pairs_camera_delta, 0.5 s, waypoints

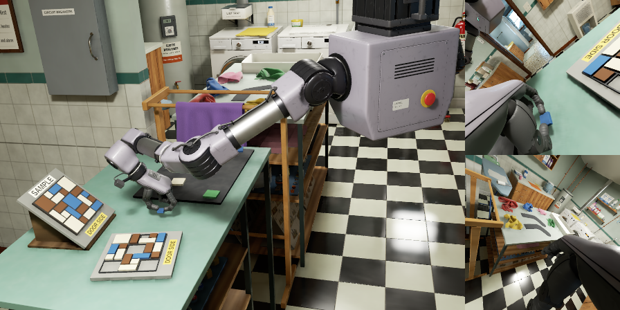R 581 -479 2005, 7 92 39, -39 -34 86, 96, tips 15 -12 123, 26 105 124, 5 106 125, -16 106 122, -40 102 103. L -219 175 1567, 9 86 49, -99 5 11, 8, tips 15 -29 109, 22 -59 109, 5 -44 66, -12 -41 58, -27 -38 53. Base. Camera 783, -7 -92 -39

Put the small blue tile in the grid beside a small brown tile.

R: position x=+0 y=+0 z=+0 thumb thumb_x=+0 thumb_y=+0 thumb_z=+0 | L: position x=-26 y=+23 z=-91 rotation rx=-8.4 ry=-8.0 rz=-2.3 grip=-8 thumb thumb_x=+1 thumb_y=-7 thumb_z=-3 index index_x=+0 index_y=+7 index_z=-3 middle middle_x=+0 middle_y=-1 middle_z=-2 ring ring_x=+0 ring_y=-2 ring_z=-2 little little_x=+0 little_y=-1 little_z=-2 | base forward=+0 left=+0 turn_left=+0.0
